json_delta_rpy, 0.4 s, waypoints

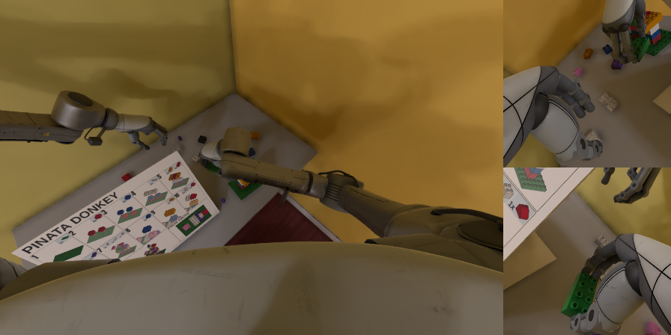R 484 118 96, 1 0 -100, 53 85 0, 58, tips 12 13 134, 26 87 135, 7 87 135, -11 46 60. L 557 329 169, 0 0 -100, -44 90 0, 42, tips 14 -22 134, 26 -80 135, 7 -80 135, -11 -43 71. Base. Camera 122 -2 712, 49 -4 -87, -7 -100 0

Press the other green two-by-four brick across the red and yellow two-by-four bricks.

{"right": {"position": {"x": -6.6, "y": -32.1, "z": 37.7}, "rotation": {"roll": 0.0, "pitch": 0.6, "yaw": 16.9}, "grip": 0.41, "thumb": {"thumb_x": 2.0, "thumb_y": 32.0, "thumb_z": -6.1}, "index": {"index_x": -1.0, "index_y": -15.0, "index_z": -1.9}, "middle": {"middle_x": -0.1, "middle_y": -16.0, "middle_z": -3.5}, "ring": {"ring_x": 0.0, "ring_y": -0.2, "ring_z": 0.3}}, "left": {"position": {"x": -0.4, "y": 0.1, "z": 0.5}, "grip": 0.41, "thumb": {"thumb_x": -0.3, "thumb_y": 0.4, "thumb_z": 0.2}, "index": {"index_x": 0.0, "index_y": -0.4, "index_z": 0.0}, "middle": {"middle_x": -0.1, "middle_y": -0.3, "middle_z": -0.1}, "ring": {"ring_x": 0.0, "ring_y": 0.0, "ring_z": 0.1}}, "base": {"forward": 0.0, "left": -0.1, "turn_left": 0.0}}
